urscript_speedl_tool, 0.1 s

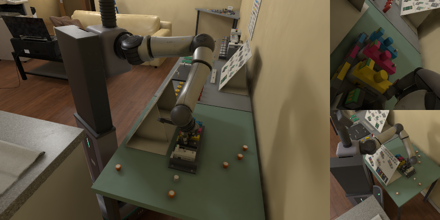R 107 561 619, 0 100 -2, 59 2 81, 10, tips 13 22 104, 13 53 105, 6 38 52, -9 36 47. Base. Camera 1465, 1 56 83, 100 -2 0

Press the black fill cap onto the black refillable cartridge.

speedl(in_tool([-0.003, -0.004, -0.121, 0.00, 0.00, 0.00]), a=5)
rq_move(187)
set_thumb([-0.011, -0.007, 0.000])
set_index([-0.009, 0.028, 0.000])
set_middle([0.000, -0.010, 0.040])
set_ring([0.000, 0.000, 0.020])
set_base([0.000, 0.000, 0.00])
